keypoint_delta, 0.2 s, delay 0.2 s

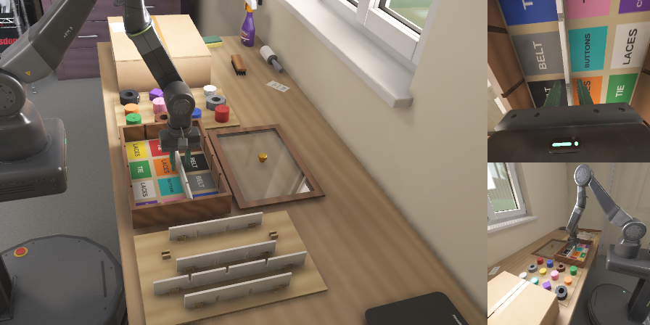R -126 815 1002, 0 100 0, -95 0 -30, 30. Base. Camera 853, 5 62 78, 100 -8 0

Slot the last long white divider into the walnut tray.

R500478500499500500500500499 B500500500
